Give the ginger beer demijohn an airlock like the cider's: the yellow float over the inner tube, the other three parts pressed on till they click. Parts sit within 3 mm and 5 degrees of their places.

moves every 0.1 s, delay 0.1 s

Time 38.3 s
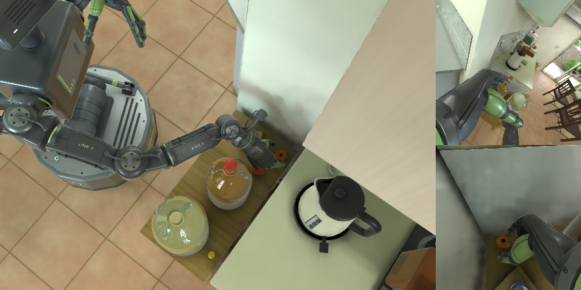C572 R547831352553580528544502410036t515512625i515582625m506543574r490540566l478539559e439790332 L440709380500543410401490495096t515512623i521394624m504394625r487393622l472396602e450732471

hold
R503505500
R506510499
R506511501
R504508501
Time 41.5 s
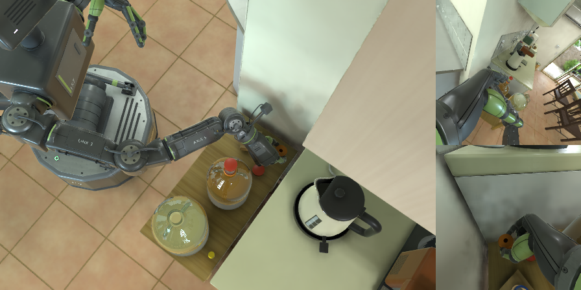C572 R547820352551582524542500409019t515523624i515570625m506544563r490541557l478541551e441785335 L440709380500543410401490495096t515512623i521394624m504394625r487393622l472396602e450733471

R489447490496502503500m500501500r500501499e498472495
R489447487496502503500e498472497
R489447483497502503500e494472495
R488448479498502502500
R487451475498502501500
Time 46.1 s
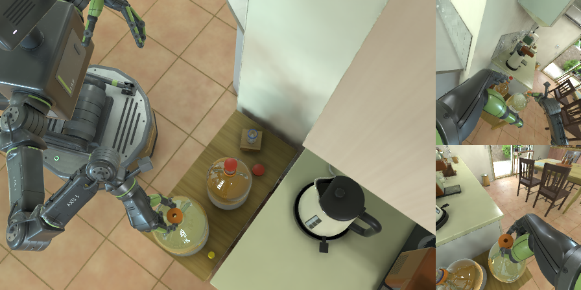C572 R472762292560580508511501401019t515523624i515570625m506545563r490542556l478542551e385766282 L440709379500544410401491495096t515512623i521394624m504394625r487393622l472396602e450733471

R499500501
R499502501
R500504501
R500504501
R500504501
R500505502
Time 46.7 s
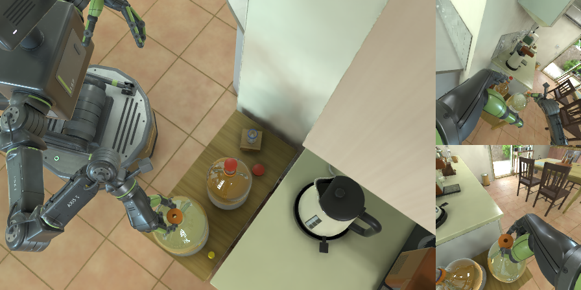C572 R471764292560580508511502401019t515523624i515570625m506545563r490542556l478542551e384766282 L440709379500544410401491495096t515512623i521394624m504394625r487393622l472396602e450733471

R500505502
R500504501
R500504500
R500504500
R500504501
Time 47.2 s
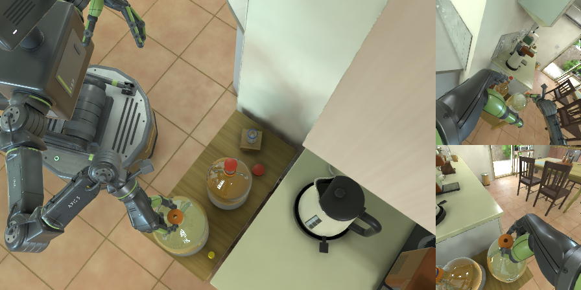C572 R471767292560580508511501401019t515523624i515571625m506545563r490542556l478542551e383768282 L440709380500544410401491495096t515512623i521394624m504394625r487393622l472396602e450733471

R500499501
hold
hold
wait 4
R500501501t503530490i504471489r500501500
R500503501t503532489i505468488
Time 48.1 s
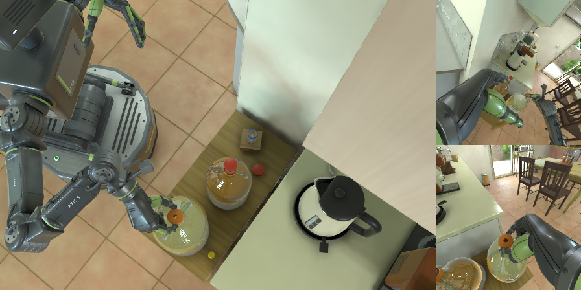C572 R471767292560580508511501401019t515523624i515571625m506545563r490542556l478542551e383768282 L440709380500544410401491495096t515512623i521394624m504394625r487393622l472396602e450733471

R500505501t503534488i506467487
R501507501
R501509501r500500499
R501511501
R502513501
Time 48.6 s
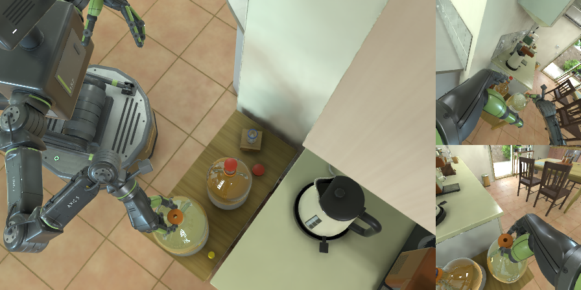C572 R471768292561579507511501401019t517524624i514570625m506545563r490543556l478542551e382769281 L439709380500543410401491495096t515512623i521394624m504394625r487393622l472396602e450733471

R503515501
R503517501
R503518501
R504519501
R504521501
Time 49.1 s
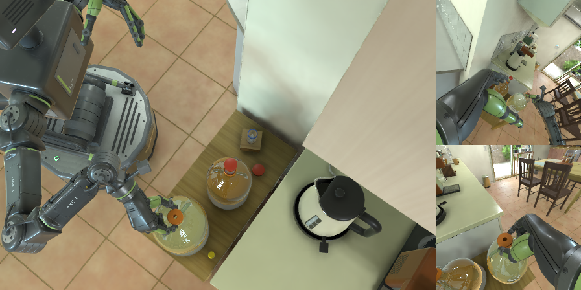C572 R471769292562578507511500401019t520524624i514569625m506545563r490543556l478542551e381770281 L439709380500543410401491495096t515512623i521394624m504394625r487393622l472396602e450733471

R504523501
R504525501
R502501499500500500500
hold
hold
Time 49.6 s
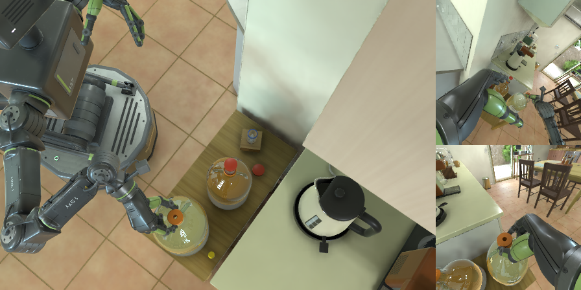C572 R471769292563577506511499401019t521523624i515569624m506545563r490543556l478542551e381770281 L439709380500543410401491495096t515512623i521394624m504394625r487393622l472396602e450733471

L499499501
Rt501535487
hold
Rt501532489i505472490
R501502500t500515497i502487497
R501500500t500499500i500501500
Rt500497500i500502500
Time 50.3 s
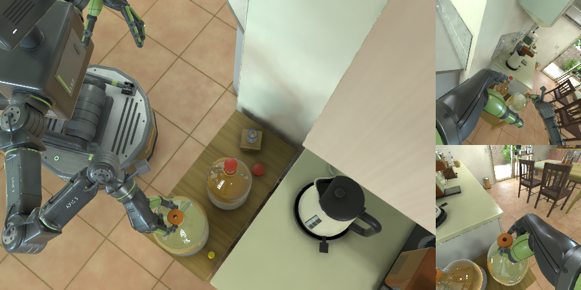C572 R471769292563577506511499401020t520522625i515569624m506545563r490543556l478542551e381770281 L439709380500544410401491495096t515512623i521394624m504394625r487393622l472396602e450733471

Rt500496499i500504500
R500499501t498492499i500509500m500499504r500498502l500499501
R500498501t496493500i500508501m500498507r500498506l501498505
Rt496497500i500504501m500498508r500500505l500499504
Rm500500506r500499503l500499503
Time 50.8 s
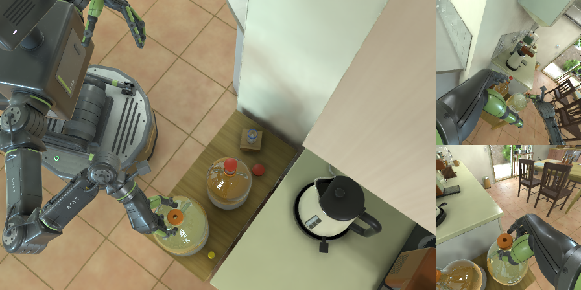C572 R471769291563578506511499401032t518514624i515578625m506544567r490541558l478540553e381770281 L440709379500544410401491495096t515512623i521394624m504394625r487393622l472396602e450733471

Rt499502500m500501504r500500502l500500502
R501492501500500503500r500500502
R501483501499500508500i500501500r500500502l500500502
R502481498499500512500m500500501r500500502
R504484493498500516500r500500502l500500502
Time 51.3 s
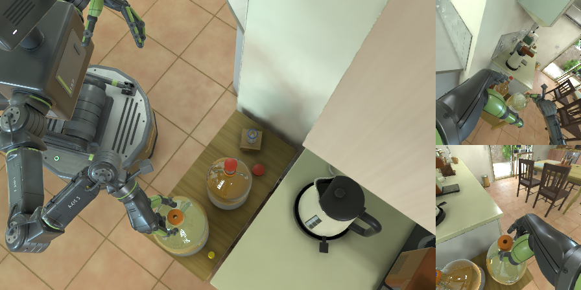C572 R471766291559581506511500401032t516514624i515578625m506544573r490541563l478540557e384768282 L440709379500544410401491495096t515512623i521394624m504394625r487393622l472396602e450733471

R505490490498500517500r500500502
R505495488498500516500l501500501e516483510
R503498489498500514500r500499501e510484508
R502498491499500511500l501499501e508487507
R501499495499500506500e505493504
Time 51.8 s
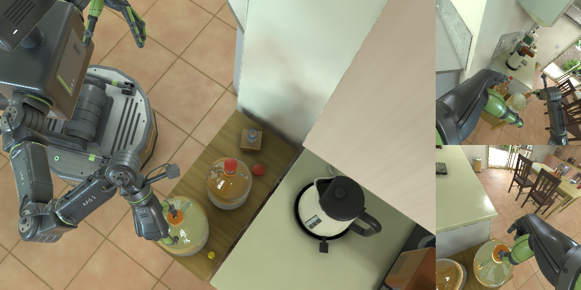C572 R473762286532595504511500401032t516515624i515579625m506544574r490541565l479540559e394759287 L440709379500544410401491495096t515512623i521394624m504394625r487393622l472396602e450733471

Re500497501
hold
R500498501500501500500
hold
R500499501
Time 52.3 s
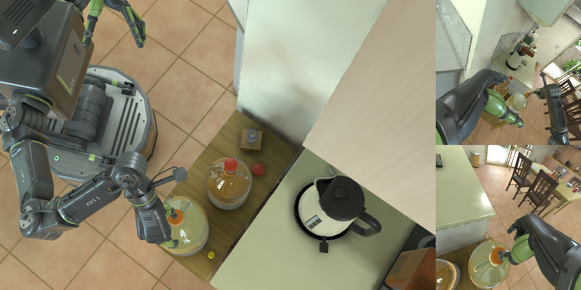C572 R473762284527596503511500401032t516515624i515579625m506544574r490540566l479539560e396756289 L440709379500544410401490495096t515512623i521394624m504394625r487393622l472396602e450733471

hold
hold
hold
R499499501
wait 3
R500500501
R499502501
R499504501
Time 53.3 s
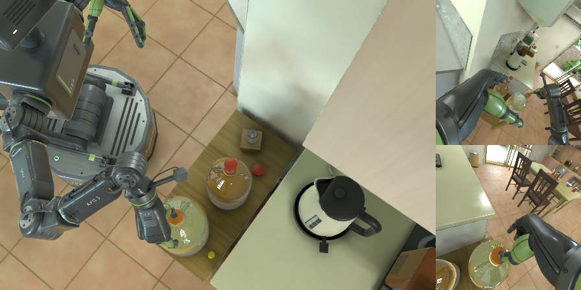C572 R473762284527596503510500401032t516515624i515579625m506544574r490540566l479539560e396757288 L440709380500544410401490495096t515512623i521394624m504394625r487393622l472396602e450733471

R500505501
R500505501e495501498
R500504501e496498499
R500505501t499500500e497500499
R501508500t498500500e497502498
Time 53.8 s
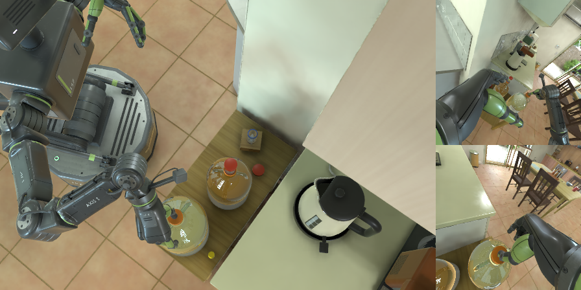C572 R473764284527596503510500401031t516515624i515579625m506544574r490540566l479539560e394757288 L440709380500544410401491495096t515512623i521394624m504394625r487393622l472396602e450733471

R502510500
R502512500
R502514500t496499501
R503516500
R503518499
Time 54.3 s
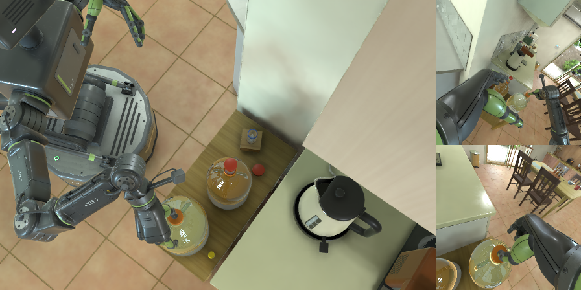C572 R472765284529596504511501401031t518516624i515579625m506544574r490540566l479539560e393757287 L439709380500543410401491495096t515512623i521394624m504394625r487393622l472396602e450732471

R504520499t494498501
R505522499
R505525499t492497500
R502501499500500501500
Rt491497500
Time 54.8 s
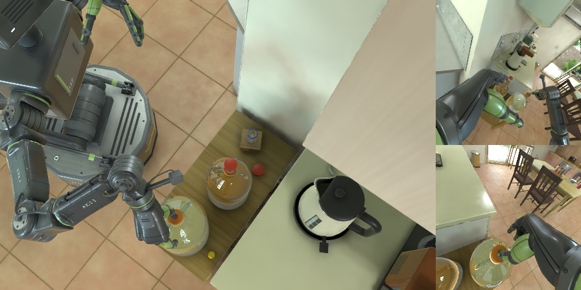C572 R472765284530595506511503401030t518516624i515579625m506544574r490540566l479539560e392758287 L439709380500543410401491495096t515512623i521394624m504394625r487393622l472396602e451733471

R502501500t491496500
hold
hold
hold
R499496501t494495500i500502500
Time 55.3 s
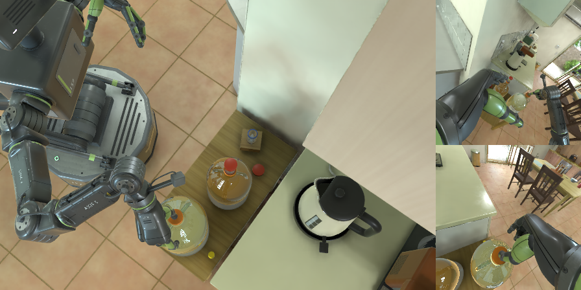C572 R473765284530595506511503401032t514515625i515579625m506544574r490540566l479539560e393758287 L440709380500544410401491495096t515512623i521394624m504394625r487393622l472396602e450732471

R499490501
R498486502t495495500
R498487502t502499500
R499491501t505502500
Rt505502500
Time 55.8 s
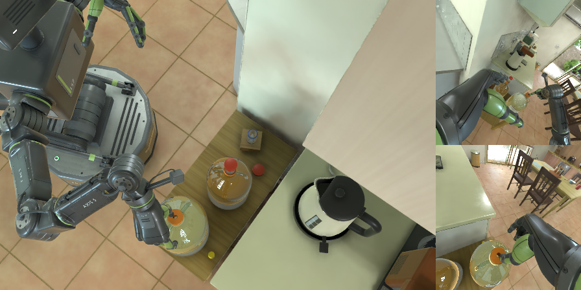C572 R472761284529595506511503401037t510510625i515581625m506544574r490540566l479539560e394756288 L440709380500544410401491495096t515512623i521394624m504394625r487393622l472396602e450733471

hold
hold
R504501511499499499500t501502500i501497500
R509503521499499498500t501513498i501486498m500500498r500501498l500501498e503495503
R512504530499498497500t501505500i501495500m500499500r500501500l500501500e505492505
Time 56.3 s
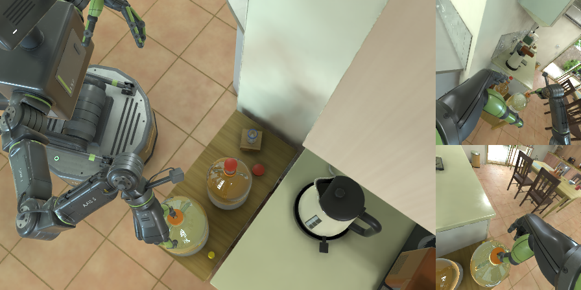C572 R472760284529595506511502401035t515512625i515581625m506544574r490540566l479539560e395755288 L440709379500544410401491495096t515512623i521394624m504394625r487393622l472396602e450733471

R513505535499498496500t501517497i501485497m500500498r500500498l500500498e505490506
R514508538499497496500t499496501i499506501m500500501r500500501l500499501e508491507
R515510541500497496500i499507501e513495508
R516513545500497496500t499491501e517498510
R516515548500497496500t500496500
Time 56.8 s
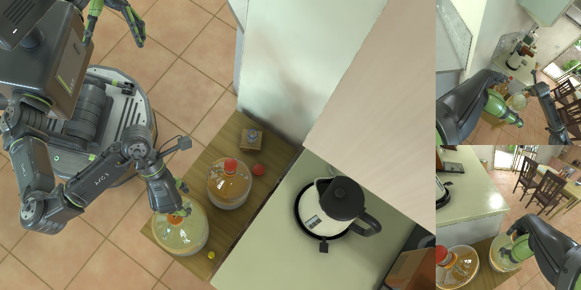C572 R481765304536593505516499401024t515520624i515575625m506544574r490540565l479539559e399751292 L440709380500544410401491495096t515512623i521394624m504394625r487393622l472396602e451732471

R515516549500497496500
R516517548500496495500
R517519547500496495500e523502516
R517521547500497495500e524502518
R518523545500497495500e525506519
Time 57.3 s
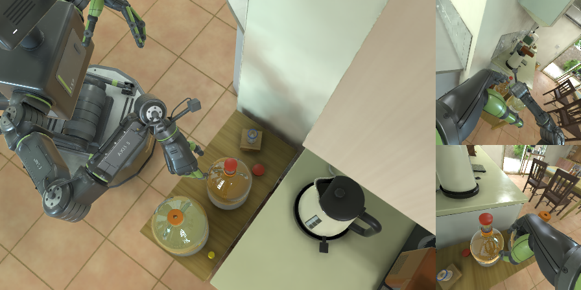C572 R490774330543590507522498402029t515516624i515578626m506544574r490540566l479539559e411752300 L440709379500544410401490495096t515512623i521394624m504394625r487393622l472396602e450732471

R521526542501496495500e525509520
R523528537502496494500
R524530534502496494500
R525533529502496494500
R526536525502496494500
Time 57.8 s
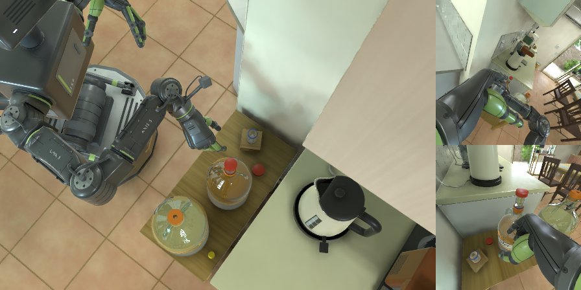C572 R502789352551585512528497404030t515516624i515578626m506544574r490540566l479539559e425757311 L440709380500544410401490495096t515512623i521394624m504394625r487393622l472396602e450732471

R526537519503497495500
R524536514503497495500
R521532509503497495500
R518527506502497496500
R514522504502498497500
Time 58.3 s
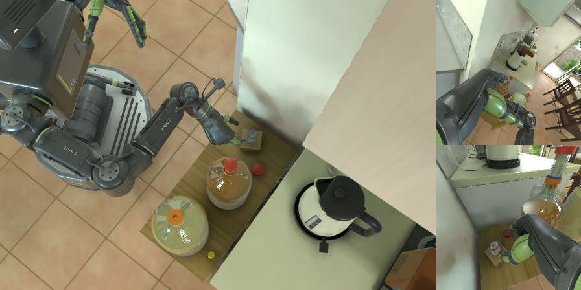C572 R516809363558579520533499406030t515516624i515578626m506544574r490540566l479539559e433771318 L440709380500544410401490495096t515512623i521394624m504394625r487393622l472396602e450732471

R511516503502498497500
R506508502
hold
hold
hold
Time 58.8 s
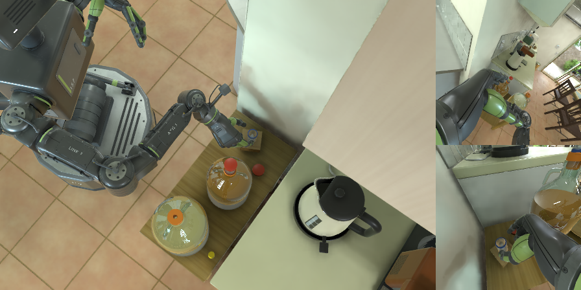C572 R522817364560576523536500407030t515516624i515578626m506544574r490540566l479539559e434776319 L440709380500543410401490495096t515512623i521394624m504394625r487393622l472396602e450732471

hold
hold
R499498499
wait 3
R504508502
R509516503e506506510
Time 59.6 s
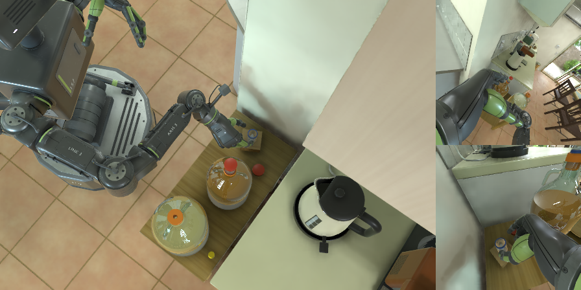C572 R522816364560576523536500407030t515516624i515578626m506544574r490540566l479539559e434776319 L440709380500543410401490495096t515512623i521394624m504394625r487393622l472396602e451732471

R509517504
R506512503
R503506502
hold
hold
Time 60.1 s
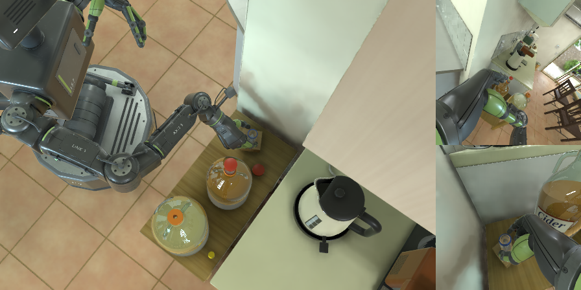C572 R526824365560576523536500407030t515516624i515578626m506544574r490540566l479539559e436779323 L440709380500543410401490495096t515512623i521394624m504394625r487393622l472396602e450732471

R499499500t500506500i500495500
hold
Rt500506500i500494500
Rt500505500i500494500
Rt500504500i500494500
Rt500504500i500494500
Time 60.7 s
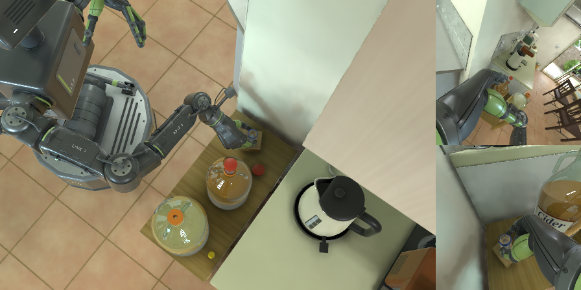C572 R526824365560576523536500407019t515523624i515571626m506544574r490540566l479539559e436780323 L440709380500543410401490495096t515512623i521394624m504394625r487393622l472396602e450732471

Rt500505500i500494500
Rt501505499i501494499
Rt501512497i502488496m500500497r500500498l500501498
Rt502519494i503481493r500500497l501500497
Rt502520494i503481494m500500497l501501497
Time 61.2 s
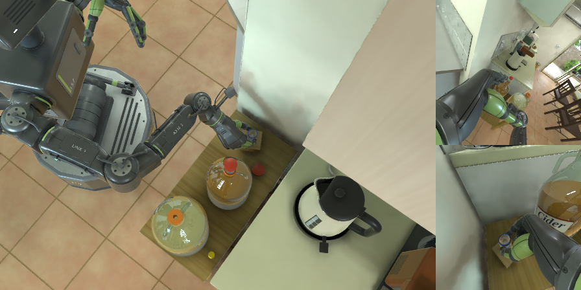C572 R526824365560576523536500407015t515525625i515566625m507544572r490541565l479539558e436780323 L440709380500543410401490495096t515512623i521394624m504394625r487393622l472396602e450732471

Rt502521494i503481494m500500497r500500497l501501497
Rt501521494m500500497r500500497
Ri502480494m500500497l500500498
Rm500500497r499500497l500500498
R500497500
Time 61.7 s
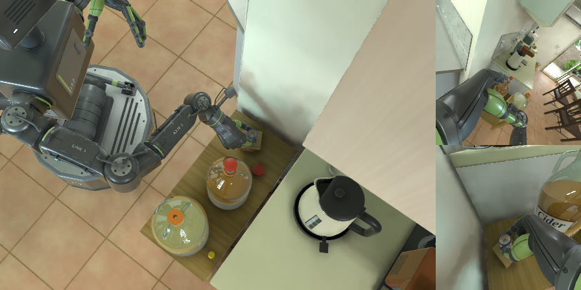C572 R526824365560576523536500407014t515526624i515566625m507544568r491540560l479540554e436780323 L440709380500543410401490495096t515512623i521394624m504394625r487393622l472396602e450732471

R500488500t502521494m500500497r500501497l500501498
R499478500
R496470499
R491465497500501501500m500501498r499501499l500501499e496479495
R482463491500501502500
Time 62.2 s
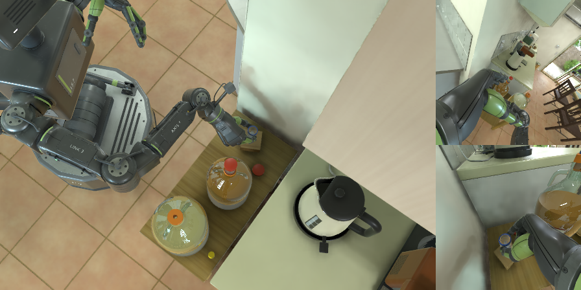C572 R524814365560576523536500407014t515526624i515566625m507544564r490541557l479541552e435776322 L440709380500543410401490495096t515512623i521394624m504394625r487393622l472396602e450732471

R474462487500501502500
R470461483501501502500r500501499
R470460482
R470460480501501501500e478479477
R470460478501501502500
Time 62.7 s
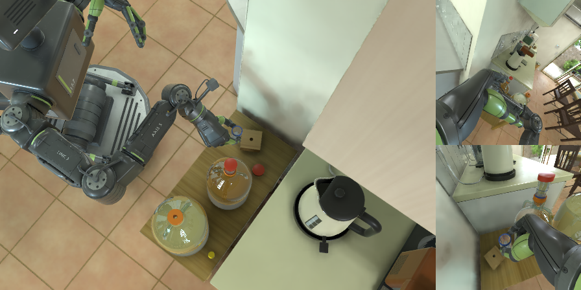C572 R512796358558578523534502406014t515526624i515566625m507545563r490542556l478542551e428765312 L440709380500543410401490495096t515512623i521394624m504394625r487393622l472396602e450733471

R470461476
R471462475501500501500
R473463472
R474465469501501500500
R476467467e470491481
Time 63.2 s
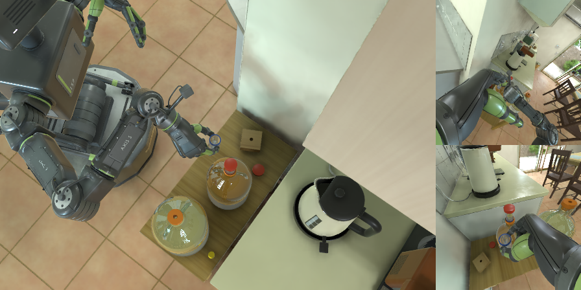C572 R496775344557579524534504406014t515526624i515566625m507545563r490543556l478542551e414757300 L440709380500543410401490495096t515512623i521394624m504394625r487393622l472396602e451733471

R477467466
R477468465499501499500
R477470463
R478472461500501499500
R478474460500501499500
